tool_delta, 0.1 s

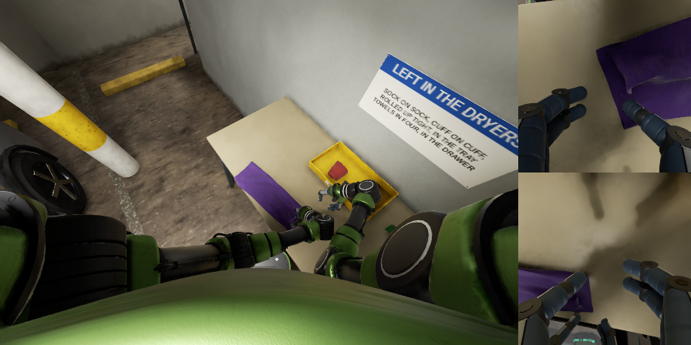R 327 901 294, -18 98 -8, 79 10 -60, 42, tips 0 -31 146, 12 29 147, -12 28 146. L 199 927 205, -2 100 1, -40 -1 92, 41, tips 0 30 146, 12 -28 147, -12 -29 147. Base. Head 0 63. Camera 1814, -1 89 46, 100 1 0

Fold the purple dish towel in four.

R502494501499500500499t500500499i500500499m500500500 L502506501501500500501t500501500i500500500m500500500 B492494500 E500500
